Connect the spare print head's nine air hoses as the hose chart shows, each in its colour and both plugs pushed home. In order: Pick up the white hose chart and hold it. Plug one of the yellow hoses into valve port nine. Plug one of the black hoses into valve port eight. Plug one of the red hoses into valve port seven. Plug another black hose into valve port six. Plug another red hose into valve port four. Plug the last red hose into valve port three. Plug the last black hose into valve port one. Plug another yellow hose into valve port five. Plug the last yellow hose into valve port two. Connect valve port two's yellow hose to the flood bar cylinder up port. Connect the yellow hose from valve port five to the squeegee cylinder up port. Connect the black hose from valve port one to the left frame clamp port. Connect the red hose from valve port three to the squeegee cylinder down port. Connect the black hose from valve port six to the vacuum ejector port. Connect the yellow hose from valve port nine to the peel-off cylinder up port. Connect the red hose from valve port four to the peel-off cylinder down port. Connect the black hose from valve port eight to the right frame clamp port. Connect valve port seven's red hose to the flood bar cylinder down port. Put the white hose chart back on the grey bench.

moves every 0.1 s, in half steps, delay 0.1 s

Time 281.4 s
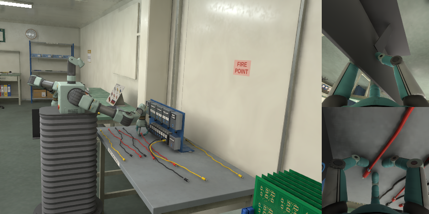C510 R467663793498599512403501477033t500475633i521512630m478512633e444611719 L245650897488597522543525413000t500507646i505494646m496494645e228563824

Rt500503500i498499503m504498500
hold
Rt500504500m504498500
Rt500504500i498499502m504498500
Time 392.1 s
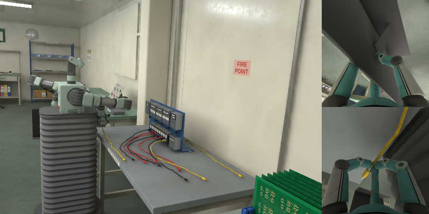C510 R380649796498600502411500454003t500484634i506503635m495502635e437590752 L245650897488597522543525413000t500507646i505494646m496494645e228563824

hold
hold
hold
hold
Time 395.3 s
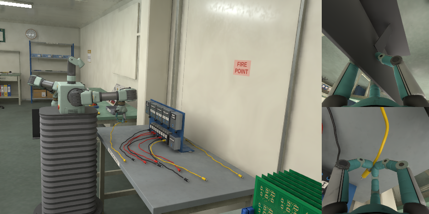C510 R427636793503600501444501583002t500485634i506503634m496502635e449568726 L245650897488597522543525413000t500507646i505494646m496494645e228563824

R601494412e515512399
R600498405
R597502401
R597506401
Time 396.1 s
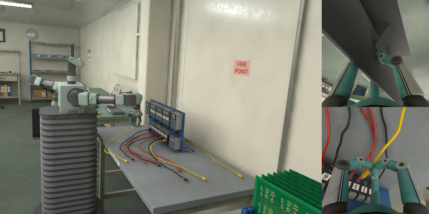C510 R461638763503600501454500589002t500485634i506503634m496502635e451573692 L245650897488597522543525413000t500507646i505494646m496494645e228563824

R576544462
R567544488
R560544507
R554540516t500506496m509496493
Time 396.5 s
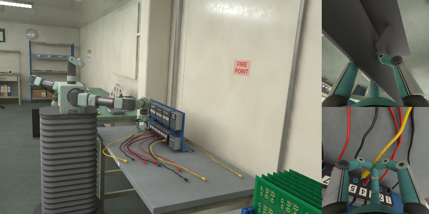C510 R476646756503600501454500589002t500485634i506503634m496502635e451581690 L245650897488597522543525413000t500507646i505494646m496494645e228563824

R545534516t500507496i491495493m510495492
R529522509t500508495i490495492m511494491
Rt500506497i493496495m509496494
hold
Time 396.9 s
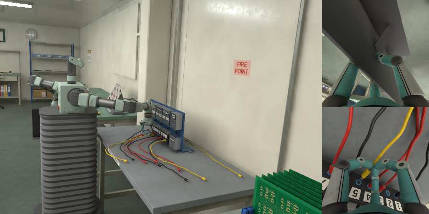C510 R483652758503600501454500589002t500485634i506503634m496502634e451584694 L245650897488597522543525413000t500507646i505494646m496494645e228563824

hold
hold
R507498499500496500500
R514496502500492500500
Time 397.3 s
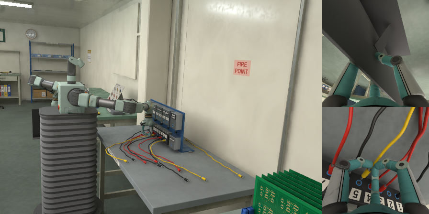C510 R483652758503600501454500589002t500485634i506503634m495502635e451584695 L245650897488597522543525413000t500507646i505494646m496494645e228563824

R518496504501490498500
R518496504501490498500
R516498503
R514500502
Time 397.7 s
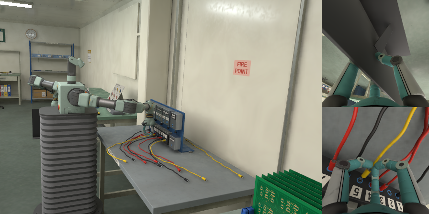C510 R486652759504600501450501587002t500485634i506503634m495502635e451585696 L245650897488597522543525413000t500507646i505494646m496494645e228563824

R510502502
R507502503
R507502503
R507502503
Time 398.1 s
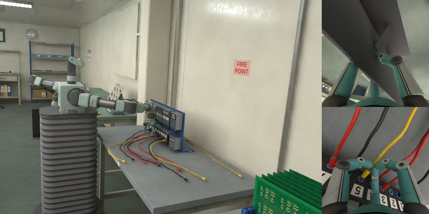C510 R488652760504600501449501586002t500485634i506503634m495502635e451585698 L245650897488597522543525413000t500507646i505494646m496494645e228563824

R508500501
R507496499
R507494499503498493500t500506496i491495494m510495493
R507492499507498484500t500507495i490495492m511494491
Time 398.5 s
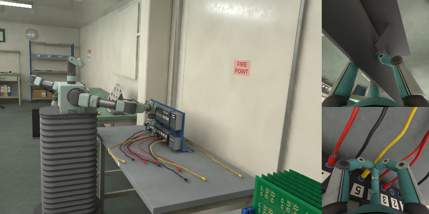C510 R489653761504600501449501586002t500485634i506503634m496502635e451586700 L245650897488597522543525413000t500507646i505494646m496494645e228563824

R507494499512500479500t500508494i489494491m512494490
R507494499512500477500t500509494i488494490m513493489
R507494499509500484500t500510494i487493490m514493489
R504494500m514492488
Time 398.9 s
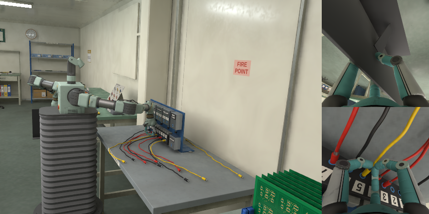C510 R490652761514599506449502586001t500485634i506503634m496502635e451587695 L245650897488597522543525413000t500507646i505494646m496494645e228563824

hold
hold
hold
Ri487493489
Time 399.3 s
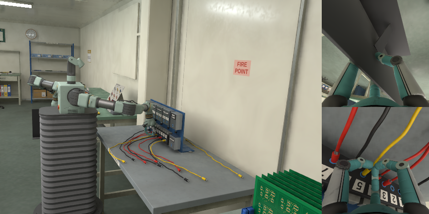C510 R490652762517598508449502586001t500486633i506503634m496502635e451587693 L245650897488597522543525413000t500507646i505494646m496494645e228563824

R505496498504500491500t500514490i481489483m520489481
R506498496510500478500t500519485i476486474m525486472
R506498496515500467500
R507498499517500462500m525486472
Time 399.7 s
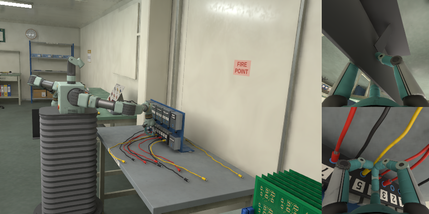C510 R491652762521597510449503586000t500486633i506503634m496502634e450588691 L245650897488597522543525413000t500507646i505494646m496494645e228563824

R508496501517500466500i475486474
R512494503
R514492504
R517494506
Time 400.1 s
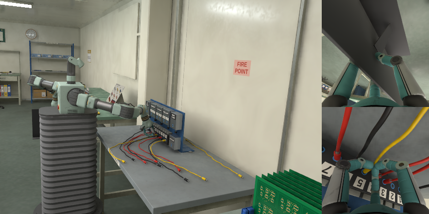C510 R491653762539591518450505586000t500487633i506503634m496502634e449591684 L245650897488597523543525413000t500507646i505494646m496494645e228563824

R519494506
R521494507
R524492506
hold
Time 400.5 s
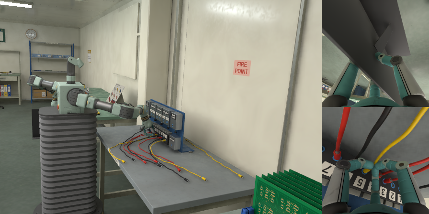C510 R491653762539590518450505586000t500487633i506503633m496502634e449591685 L245650897488597523543525413000t500507646i505494646m496494645e228563825

hold
hold
R517498506
R518498508
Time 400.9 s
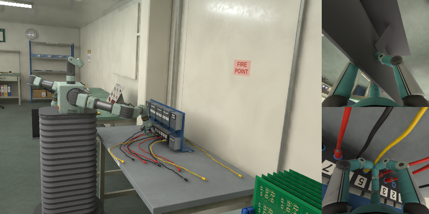C510 R492652762540590518450505586000t500487633i506503633m496502634e449591685 L245650897488597523543525413000t500507646i505494646m496494645e228563824

R519496511
R519496515
R520494513
R521492512
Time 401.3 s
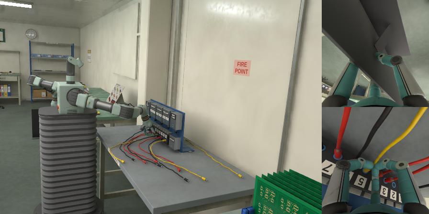C510 R492652762540590518450505587000t500487633i506503633m496502634e449591685 L245650897488597523543525413000t500507646i505494646m496494645e228563825

R523492508
R524492504
R525494503
R525496503
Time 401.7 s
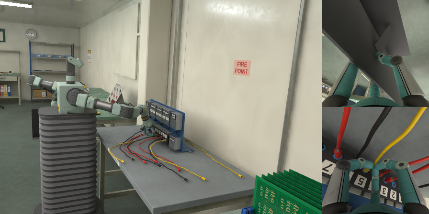C510 R492652762539590518450505587000t500487633i506503633m496502634e449591686 L245650897488597523543525413000t500507646i505494646m496494645e228563825

R524500504
R524504506
R523504508
R522504510
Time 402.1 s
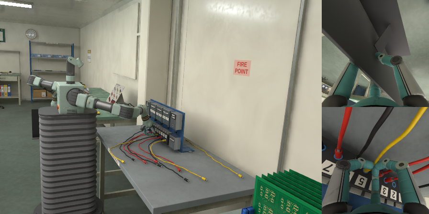C510 R492652762540590518450504586000t500487632i506503633m496502634e449591685 L244650897488597523543525413000t500507646i505494646m496494645e228563825

R520502514
hold
R521498512
R523496508501498498500
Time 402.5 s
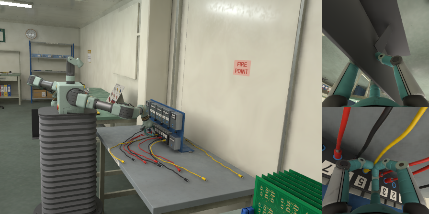C510 R492653762540590518450505587000t500487632i506503633m496502634e449591686 L244650897488597523543525413000t500507646i505494646m496494645e228563825

R523494508
hold
hold
R514496504t500516488i478488477m522487476
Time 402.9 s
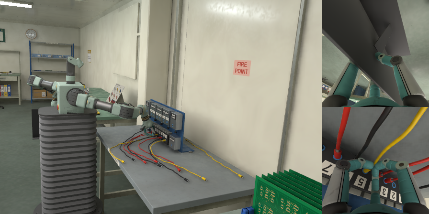C510 R492652762540590518450505586000t500487632i506503633m496502634e449591686 L245650897488597523543525413000t500507646i505494646m496494645e228563825

R506498501t500508494i490494489m509495488
R504498500t500497499i505503497m493504497
Rt500494501i511506500m487508499
Rt500493502i513506501m485508500
